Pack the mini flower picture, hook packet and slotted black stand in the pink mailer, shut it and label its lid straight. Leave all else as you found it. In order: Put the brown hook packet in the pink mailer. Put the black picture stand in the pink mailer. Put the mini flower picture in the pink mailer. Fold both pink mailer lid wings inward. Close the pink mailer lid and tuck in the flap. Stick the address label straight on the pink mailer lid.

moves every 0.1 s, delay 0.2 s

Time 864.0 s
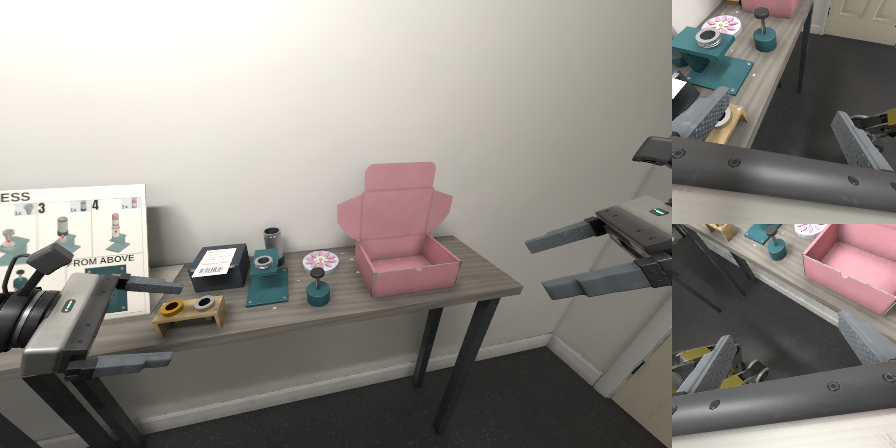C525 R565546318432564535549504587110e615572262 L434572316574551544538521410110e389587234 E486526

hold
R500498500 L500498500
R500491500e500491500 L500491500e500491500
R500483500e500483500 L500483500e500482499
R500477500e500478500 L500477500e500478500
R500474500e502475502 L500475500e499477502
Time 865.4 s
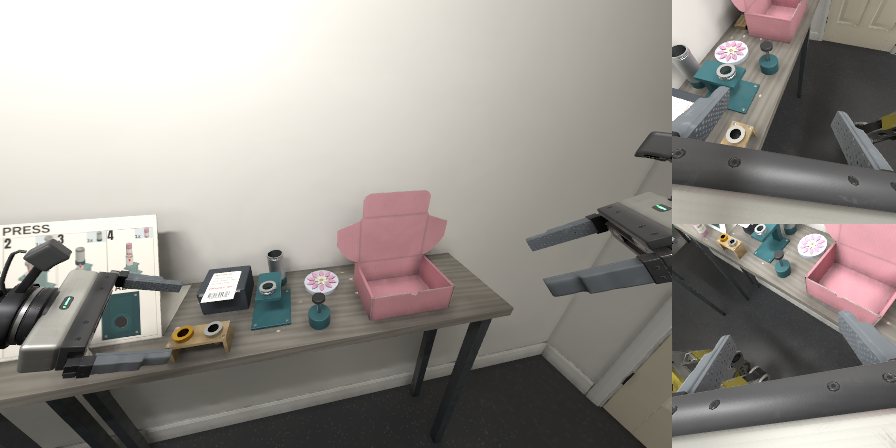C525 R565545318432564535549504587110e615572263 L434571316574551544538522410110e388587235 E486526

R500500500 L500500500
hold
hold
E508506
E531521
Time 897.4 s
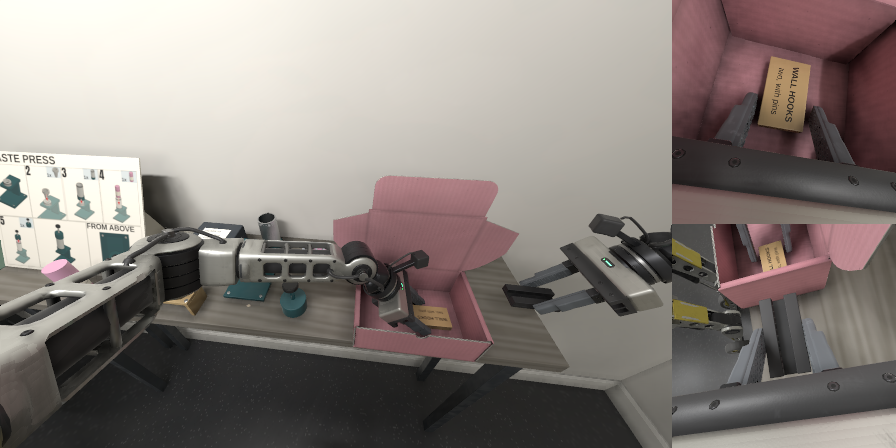C539 R585592314436577507512500599039e627538239 L544616317569572493490500401056e436564308 E506539

R500500500 L500467500
L500464500
L500464500
L500469500
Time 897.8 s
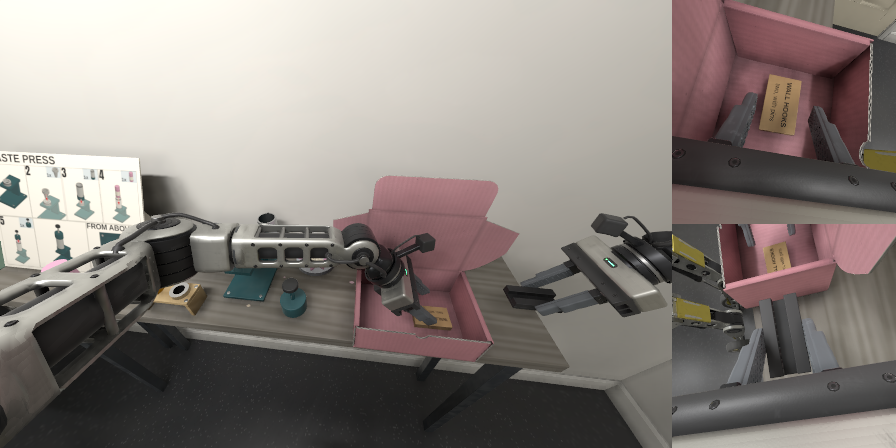C539 R585591313436577507510500599039e627538238 L544604317569572493490500401056e435559309 E506539

L501477500
L500487499
L500495499
hold
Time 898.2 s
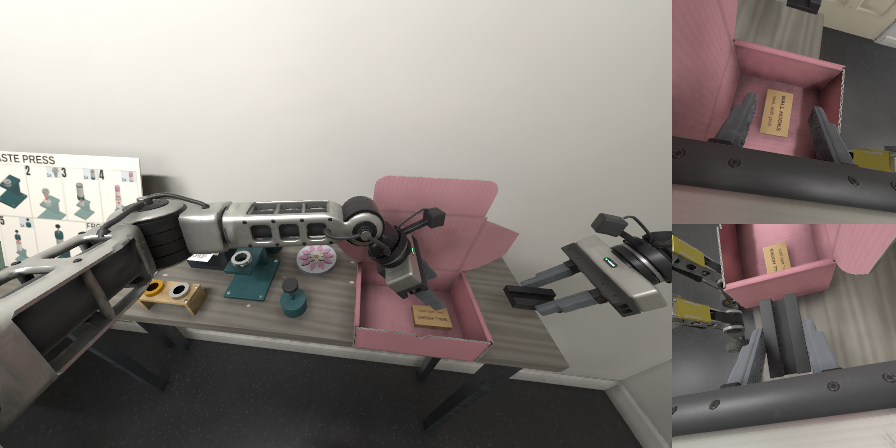C539 R585591313436577507511500599039e627538238 L544592317569572493490500401056e434552312 E506539

hold
L499500500500500500503
L492500496500497501500
R498500500 L483500493499493502506
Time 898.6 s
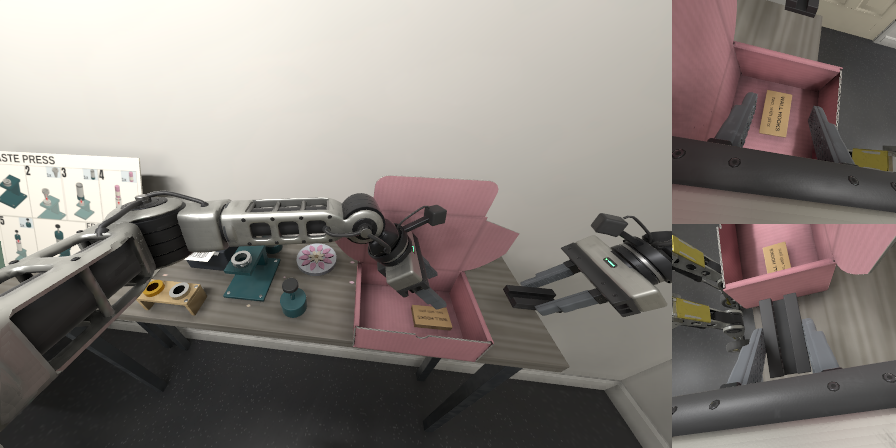C539 R585591313436577507511500599039e627538238 L544592317569572493490500401059e434552312 E506539

R489500501 L474500492499489503500
R478500502 L467501494498486504507
R465500504 L463501501498484504500
R455500505e498501515 L463501507498483505508
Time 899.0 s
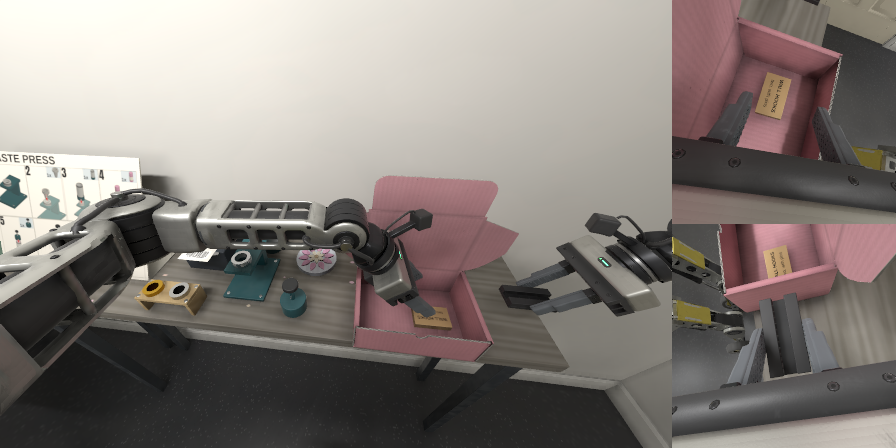C539 R581591313436577507511500599039e627538239 L535592314567574501503499400072e427550311 E506539

R450499506 L463501512497483505500
R449499507 L463501515497484505508
R448500506 L463501516498484505500e475493491
R448500506 L463501516498483505508e477491491
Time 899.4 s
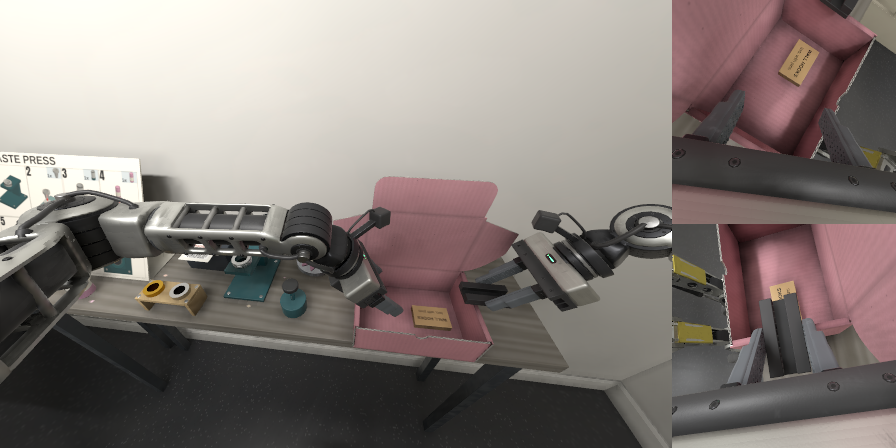C539 R562592315436577507510500599039e626540245 L518592318560579514528496404088e415549308 E506539

R449500505 L463501515498483505500e478493490
R450500505 L463501515498484505507e479494489
R452503506 L463501516498484505500e481494489
R456509505 L463502517498483505506e482495489
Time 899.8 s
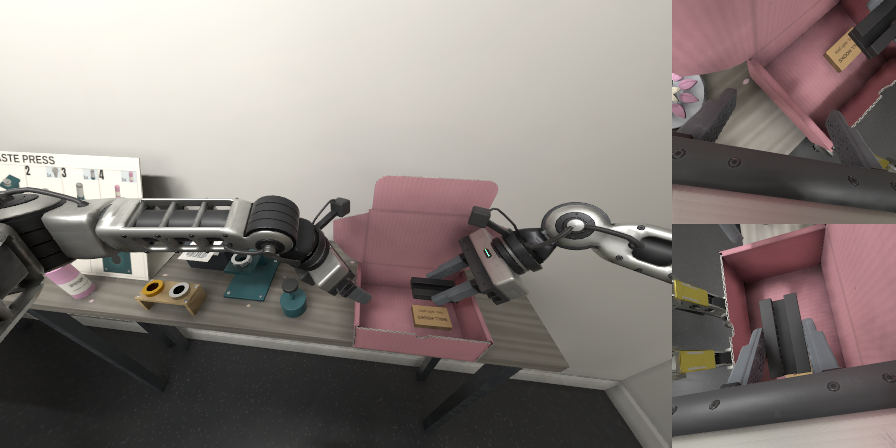C539 R539592318436577507510500599039e621543258 L502592324549583526552496415103e404545303 E506539

R472521503 L463505520498483504500e484496489
R489532501 L464509524498484504500
R499536501e496512502 L468514529498485505500
R501535500 L473516531498487504500
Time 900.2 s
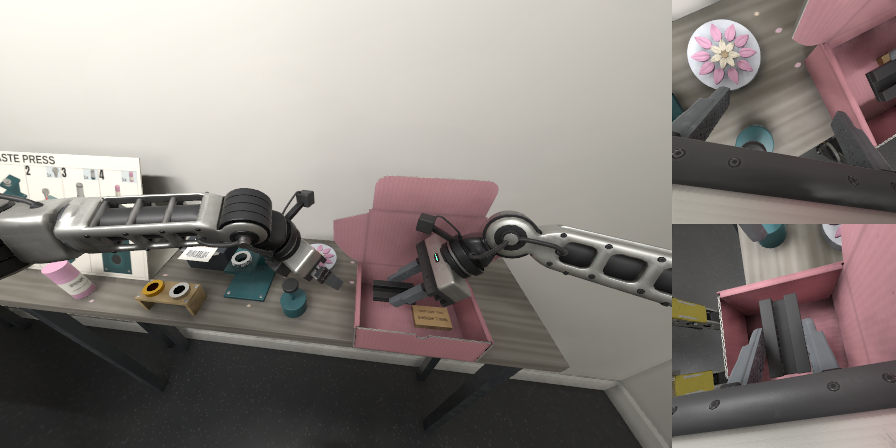C539 R523600319436577507511500599039e614549271 L483594334534587534574498433109e395543297 E506539

R501530500 L481515525498491503500
R500523500 L488511517499494502500
R500516500 L494505509
R501512499500501500511
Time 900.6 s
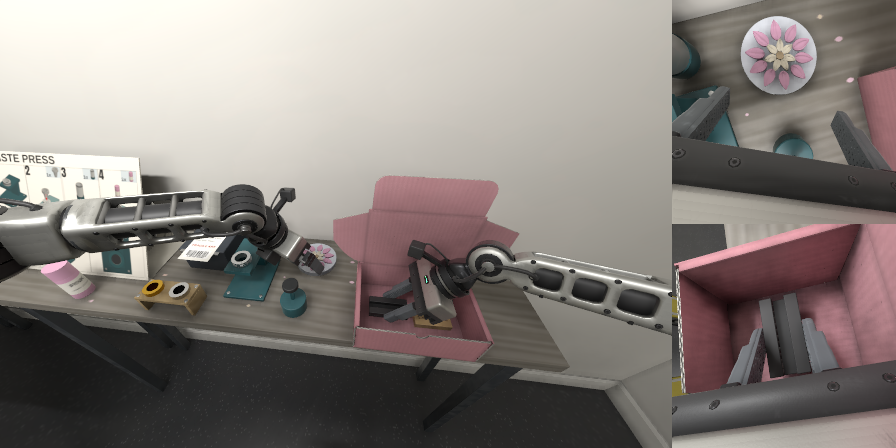C539 R523613319436576507510500599039e612553271 L474601345524590536583500445109e395544296 E506539

hold
R501502500
hold
hold
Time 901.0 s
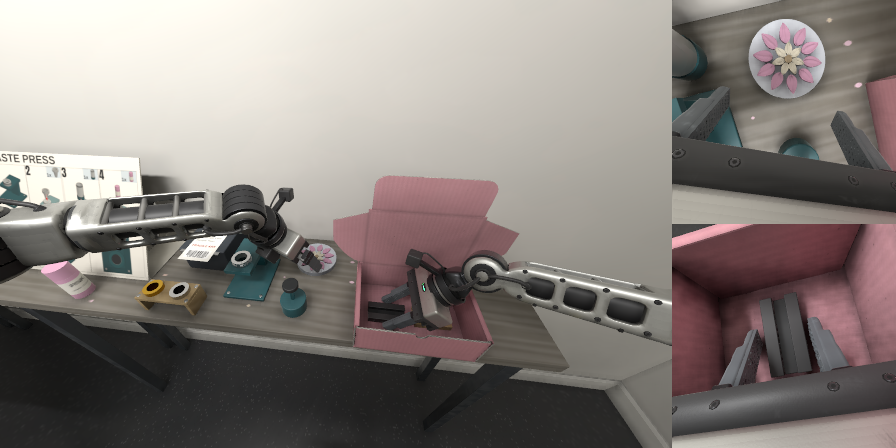C539 R523616319436576507511500599050e612555271 L473601345524590537584500445109e394544296 E506539

hold
R500499500
R500490500
R500478501
R500467500
R500462499500499500497
R504461495500500498500
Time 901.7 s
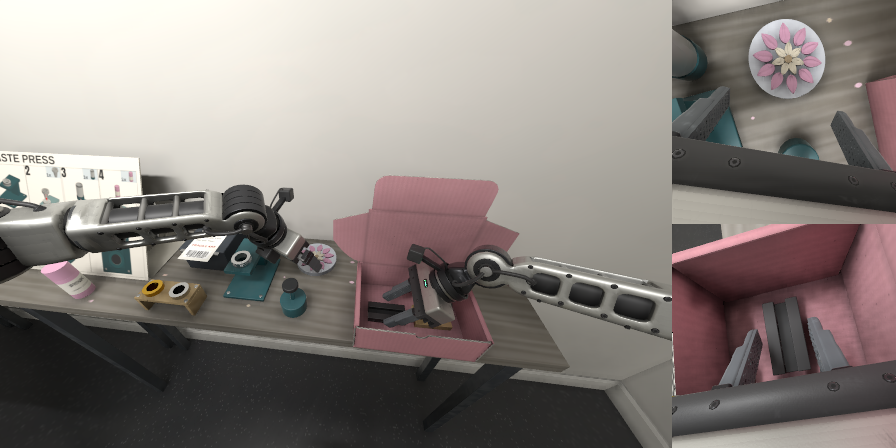C539 R523610319436577508511500599050e613551270 L473601345524590537584500445109e394544296 E506539

R509466488499500496500
R517479478499500494495
R524493470498500491489
R527499467498500490500e514485475
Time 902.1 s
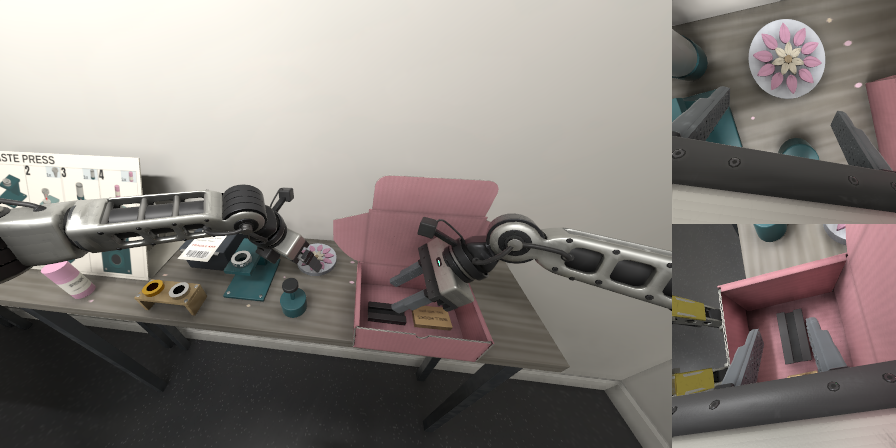C539 R525595317439579507511500599047e616546268 L474601345524590537584500445109e395544296 E506539

R526500468499499490500
R521500474499499492500
R515501481499500495500
R508501490499500497500
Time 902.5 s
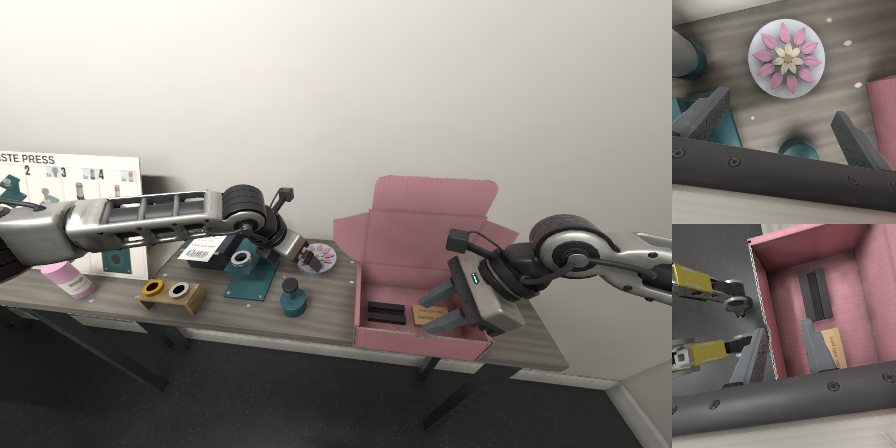C539 R536593303450587506511499599036e622539257 L474601345524590537584500445109e394544296 E506539

R502501497499500499497
hold
hold
hold
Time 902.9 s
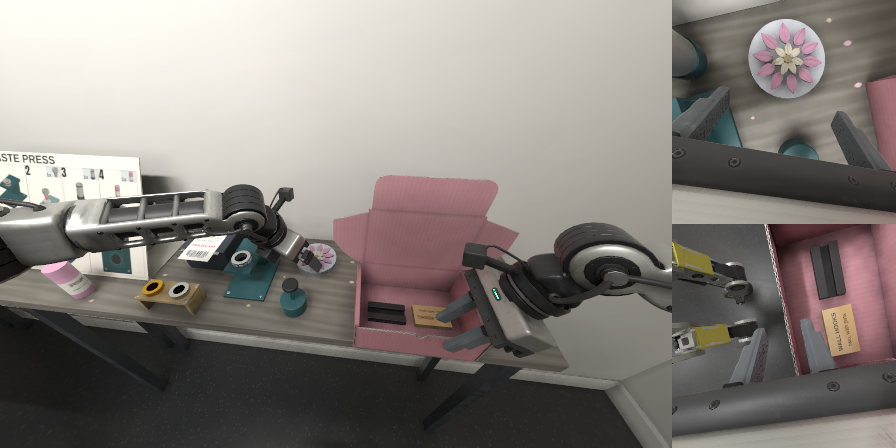C539 R541594298455589505511500599033e624539253 L473601345524590537584500445109e394544296 E506539

hold
R500510500 L503508504
R500520500 L505516509
R501523500500499500500 L507521512
R501520500500499500467 L508522512
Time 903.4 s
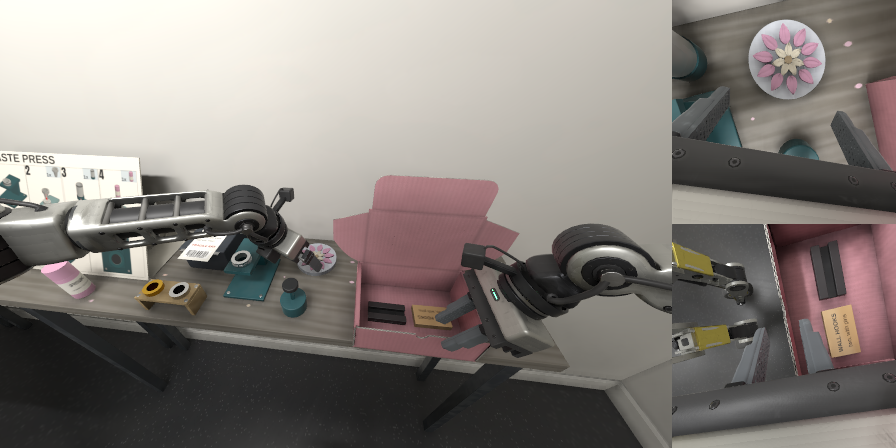C539 R540597298455589505511500599033e623540253 L474603347524590537584500445109e396546297 E506539

R500512500 L506522510
L504519507
L503516504
R500501500 L502513504
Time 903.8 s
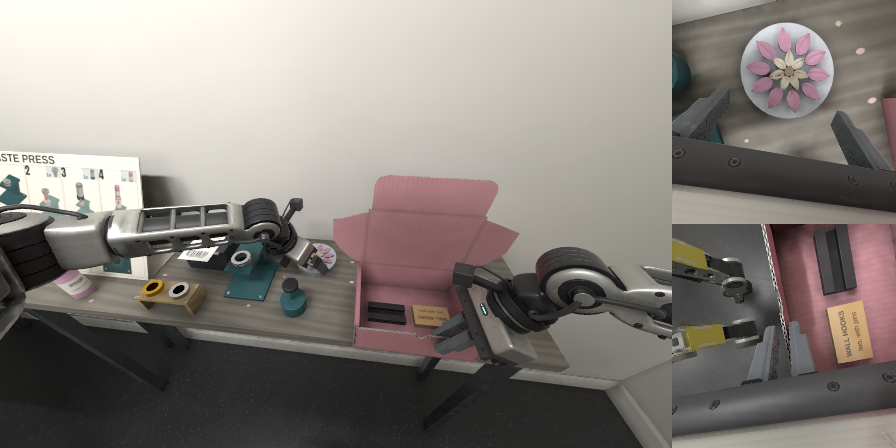C539 R541603298454589505510500599002e623542254 L477612351524590536584500445109e400550299 E506539

R500501503 L504509505
R500501507 L506504508
R499501513 L506501510
R499501517 L506500511e509497506
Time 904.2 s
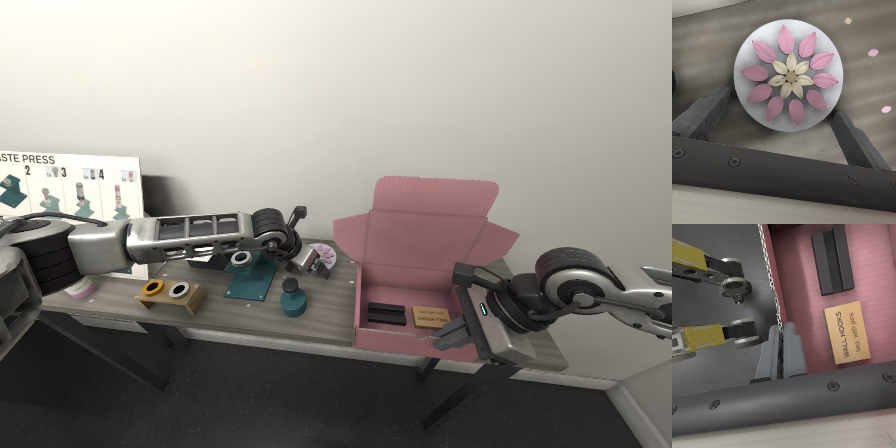C539 R541603299454589505510500599002e623542255 L479618354524590537584500445109e404553301 E506539

R499501519 L506501510
R499501518 L506500508500499500485
R499501514 L504500505
R499501510501500499521
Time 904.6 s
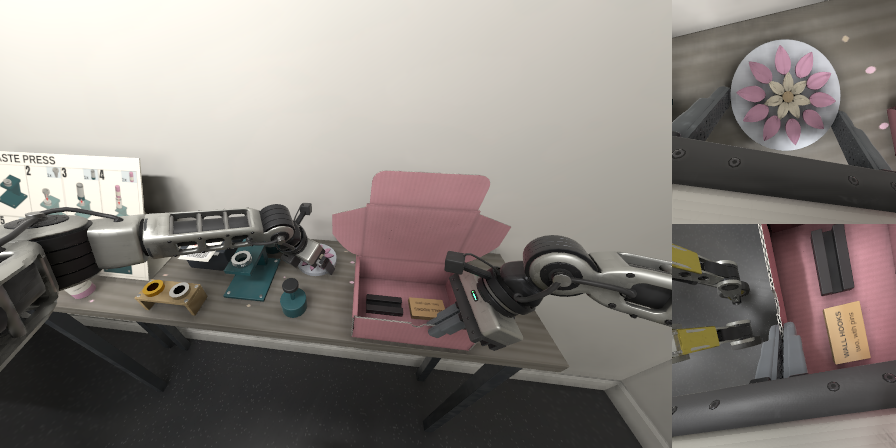C539 R540604306454589504510500599002e621543260 L481618358524590536584500445109e407552303 E506539

R500501506
hold
R500499500500500500500
L499499500
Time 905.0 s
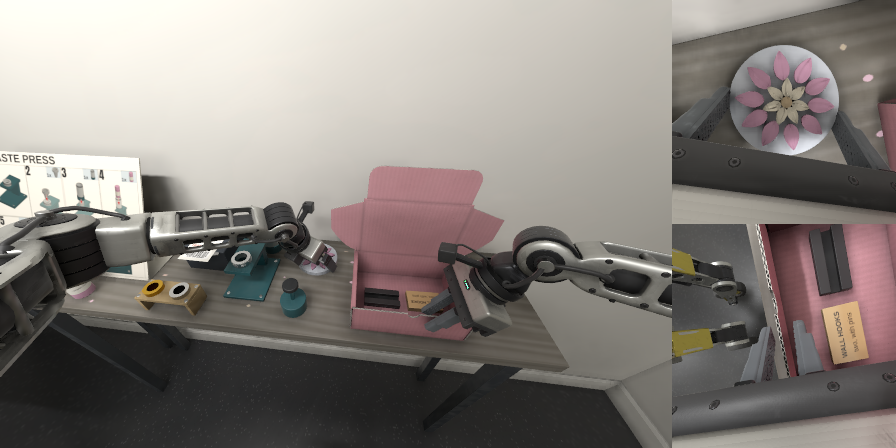C539 R540604309455589505510500600023e620543261 L482618359524590537584500446108e408552303 E506539

L498492500
R500499500 L496483499
R500491500 L494476498
R501480500 L492472497
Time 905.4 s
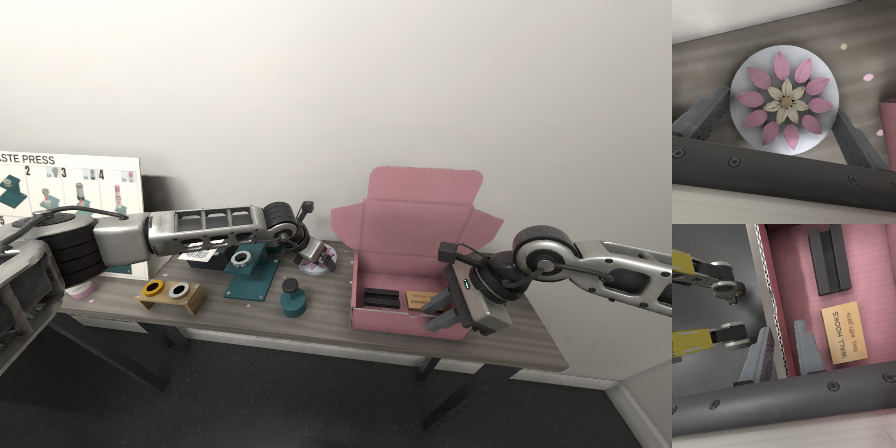C539 R540604309455589505510500600023e620543261 L481617358524590537584500446108e407552303 E506539

R505471502500502500500 L491469495
R512465504500505501494 L489467494
R524468508500509502500 L489468493
R534473512501512503490 L489470493
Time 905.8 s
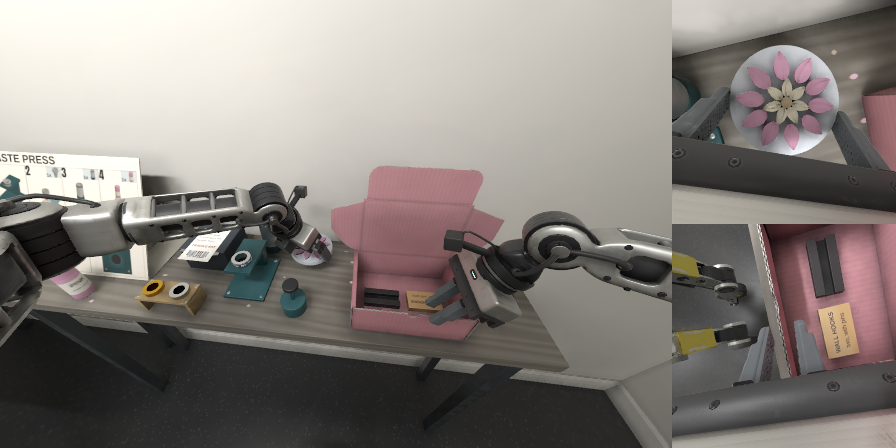C539 R541594310455589506512500599023e621539259 L478603357524590537584500446108e401545301 E506539

R540476514501514503500 L492476495
R541477514501515503496 L494483497
R541478514501515503500 L497492498
R541478514501515502494
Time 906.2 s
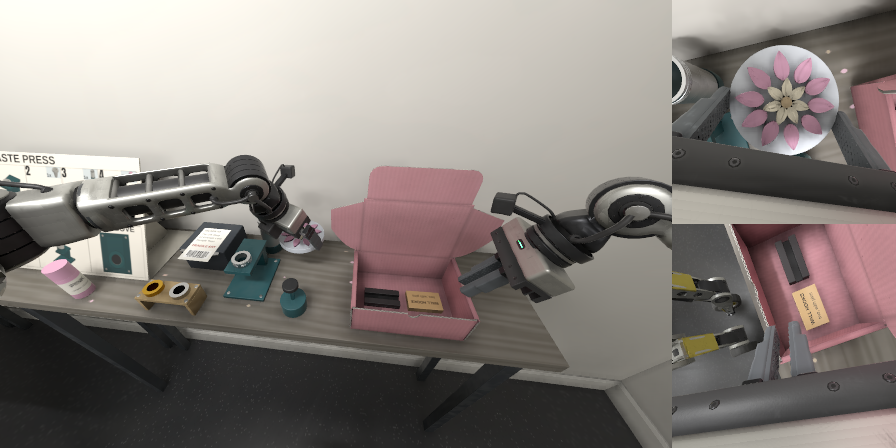C539 R554583314453587514528499596012e625536250 L474592354524590537584500446108e397541299 E506539

R539479514501514502500
R535481512501513502500
R528485509501510502500
R519490506501507501500
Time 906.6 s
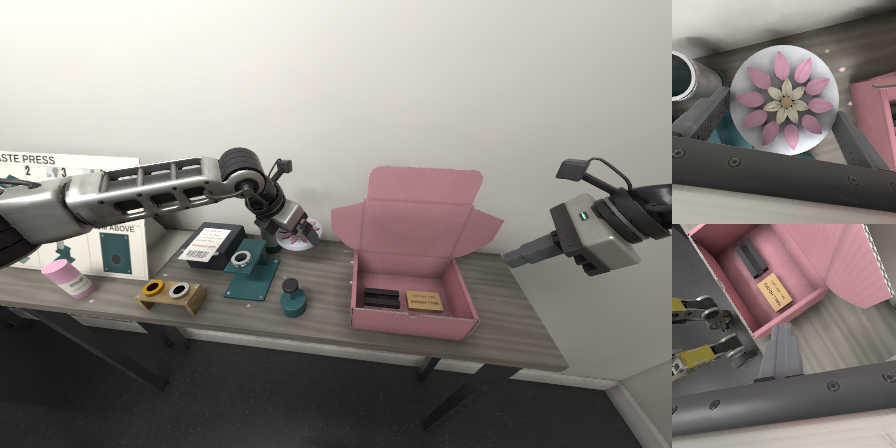C539 R572573321454585526549500587000e626534241 L473590354524590537584500446108e396540298 E506539

R509495504
R502499502500501500500
R500500500
hold
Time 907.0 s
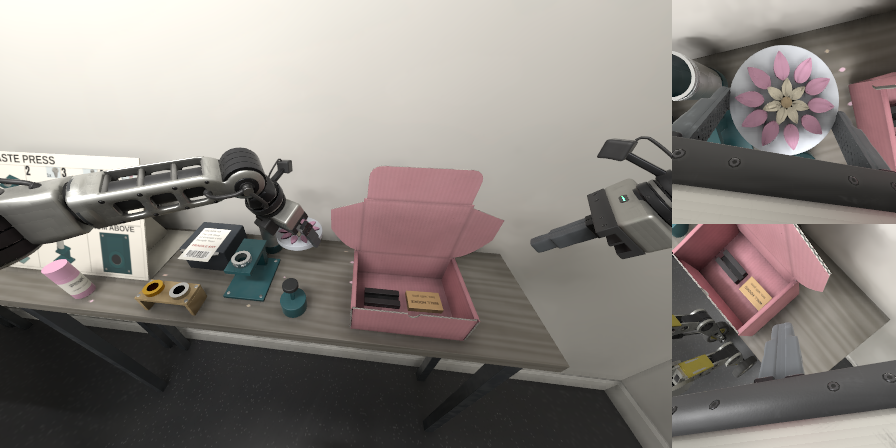C539 R581568324456584532558500581000e627533238 L473590354524590537584500446108e397540299 E506539

B499500500
L500499500 B490500500
B476500500
L500498498501500500500 B464500500
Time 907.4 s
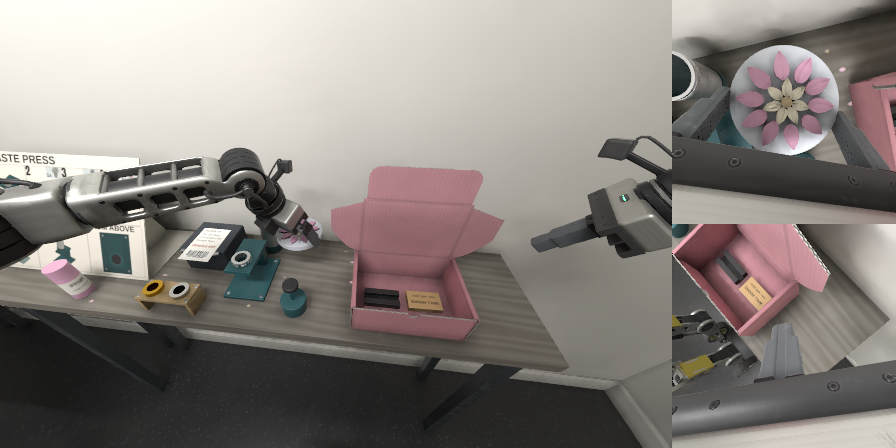C539 R581568324456584532559500581000e627533238 L473590354524590537584500446108e397540298 E506539

B461500500
R500500500 B468500500
B484500500
hold
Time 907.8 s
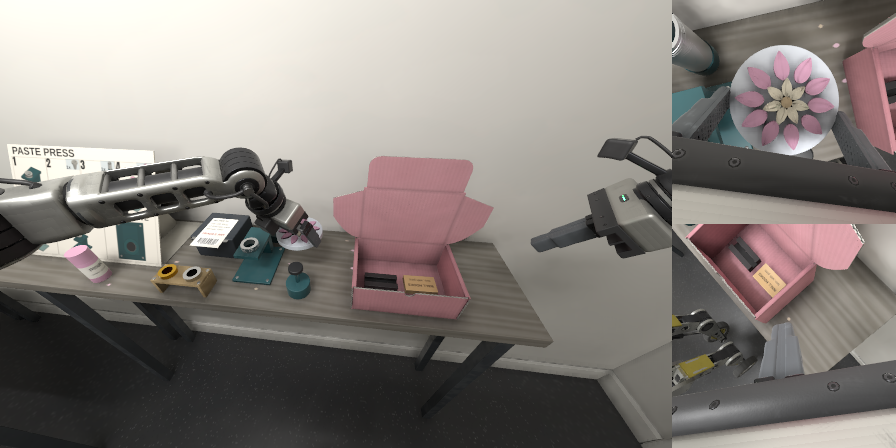C539 R581568324456584532558500581000e627534237 L473590354524590537584500446108e396540298 E506539

hold
hold
hold
hold
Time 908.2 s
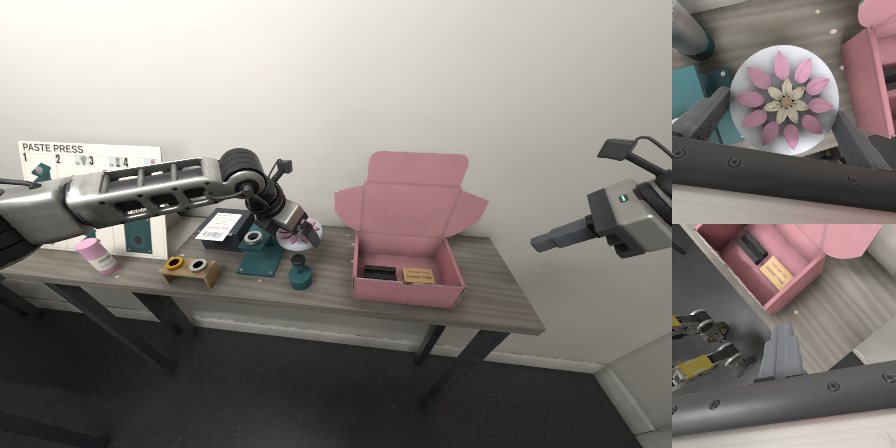C539 R581568324456584532558500581000e627533238 L473590354524590537584500446108e397540298 E506539

hold
L510500499
L522500497
L535501496500501500500
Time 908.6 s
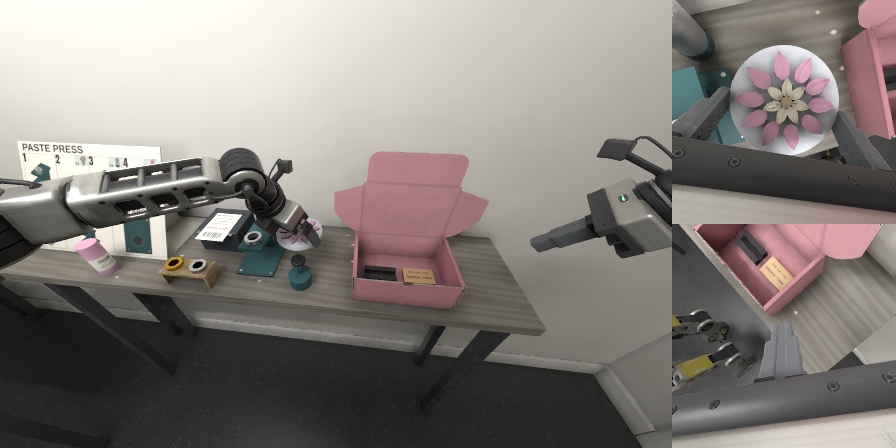C539 R581568324456584532558500581000e627533238 L473590354524590537584500446108e398540299 E506539

L544502495
L549502494500501500500
L550501493500501500500
L551501493500502500500
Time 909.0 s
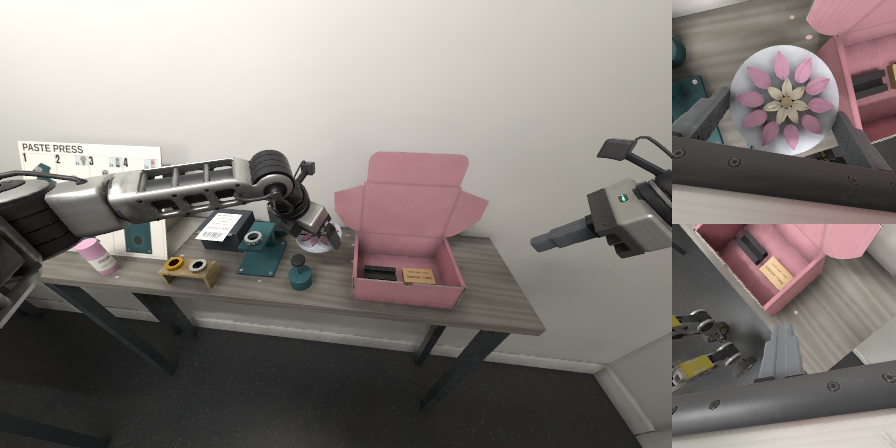C539 R581568324456584532558500581000e627533238 L487590352524590536583500445108e407542305 E506539

L551501493e544499512
L551501493e545498509
L550501494501501499500
L550503494501502499500
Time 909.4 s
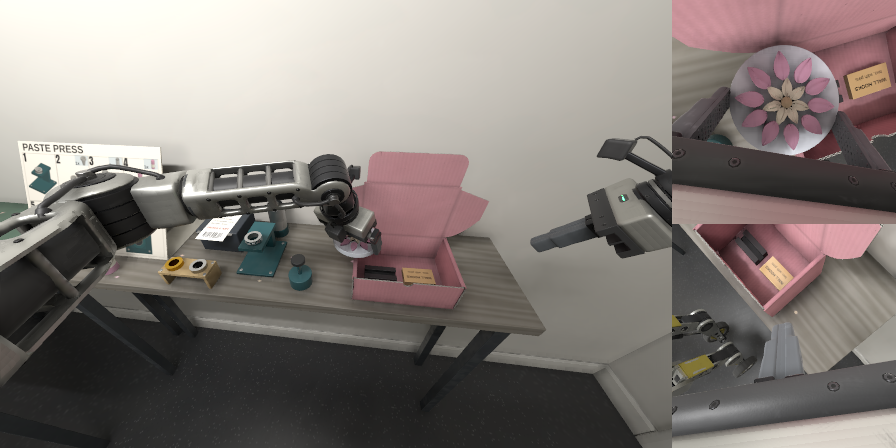C539 R581568324456584532558500581000e627533238 L512592349524590536582500443108e431542313 E506539

L546506494500502500500
L532516496
L516526498
L505532499
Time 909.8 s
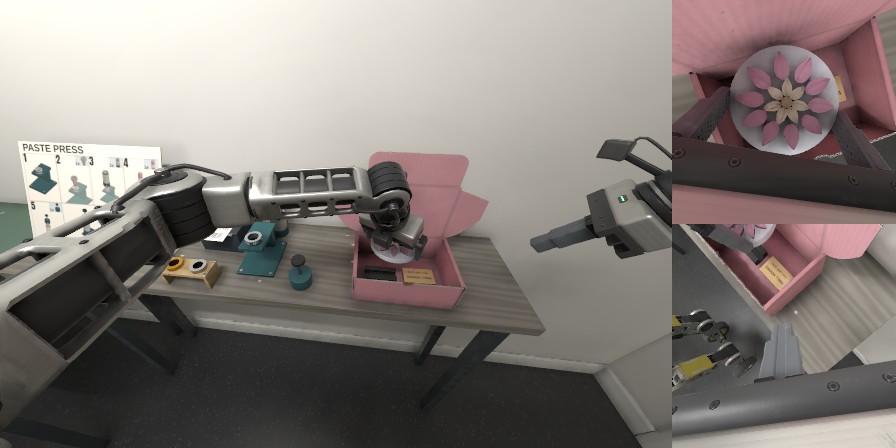C539 R581568324456584532558500581000e627533238 L531593347525590535581500442108e447543314 E506539

L501532499
L499527500
L499520500
L499514500
